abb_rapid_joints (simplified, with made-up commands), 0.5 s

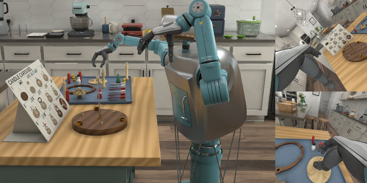R joints 106 109 -80 83 100 -55 27, 432 -685 127, 34 33 -88, 69 -72 0, 38, tips 15 21 124, 24 73 125, 6 74 125. L joints 112 60 -18 111 98 -114 27, 420 316 381, 23 -11 -97, -88 41 -26, 96, tips 15 12 123, 21 -106 124, 4 -106 125. Torso joints 145. Base. Camera 875 1480 626, -30 -91 -30, -95 31 0
T_ROB_R: MoveAbsJ [105.9,109.2,-79.7,82.8,99.8,-55.4,27.2], v10, fine, tool0;
T_ROB_R: g_MoveTo 37.5;
T_ROB_R: Set_thumb [15.2,20.8,124.1];
T_ROB_R: Set_index [23.6,73.0,125.1];
T_ROB_R: Set_middle [6.1,73.7,124.9];
T_ROB_L: MoveAbsJ [112.1,60.3,-18.0,110.8,97.5,-113.8,27.0], v10, fine, tool0;
T_ROB_L: g_MoveTo 96.0;
T_ROB_L: Set_thumb [15.1,12.0,123.1];
T_ROB_L: Set_index [21.2,-105.6,124.2];
T_ROB_L: Set_middle [4.1,-106.2,125.3];
Set_torso [145.4];
Set_base [0.0,0.0,0.0];

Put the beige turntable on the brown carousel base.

T_ROB_R: MoveAbsJ [107.1,109.7,-88.8,78.8,104.7,-47.2,22.8], v100, fine, tool0;
T_ROB_R: g_MoveTo 37.8;
T_ROB_R: Set_thumb [15.3,20.5,124.1];
T_ROB_R: Set_index [23.6,73.1,125.2];
T_ROB_R: Set_middle [6.0,73.8,124.9];
T_ROB_L: MoveAbsJ [112.3,60.3,-18.0,110.7,97.5,-113.9,27.0], v10, fine, tool0;
Set_base [0.0,-0.1,0.0];
